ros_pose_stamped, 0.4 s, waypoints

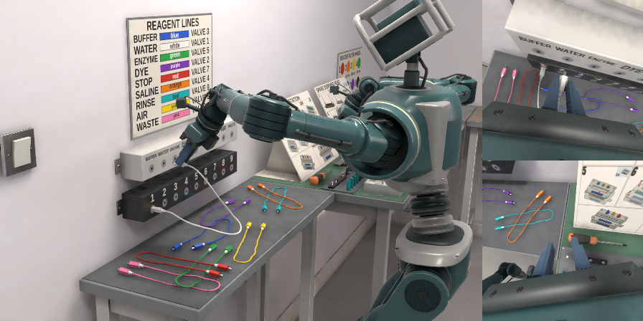R 368 -396 1038, 54 20 -82, 34 -94 0, 30. L 545 268 1087, 58 2 -81, 3 -100 0, 14. Base. Camera -285 1601 1516, 43 -86 -26, -90 -45 1
right_pose: {position: {x: 0.3682, y: -0.3962, z: 1.0383}, orientation: {x: -0.939, y: -0.163, z: -0.299, w: 0.053}}
right_gripper: {position: 0.0305}
left_pose: {position: {x: 0.5449, y: 0.2681, z: 1.0869}, orientation: {x: -0.952, y: -0.016, z: -0.305, w: 0.005}}
left_gripper: {position: 0.0135}
base: {forward: 0.0000, left: 0.0000, turn_left: 0.000}

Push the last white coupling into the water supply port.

right_pose: {position: {x: 0.3680, y: -0.3962, z: 1.0382}, orientation: {x: -0.939, y: -0.163, z: -0.299, w: 0.053}}
left_pose: {position: {x: 0.5496, y: 0.2681, z: 1.0810}, orientation: {x: -0.952, y: -0.015, z: -0.306, w: 0.005}}
left_gripper: {position: 0.0000}
base: {forward: -0.0007, left: -0.0002, turn_left: 0.000}
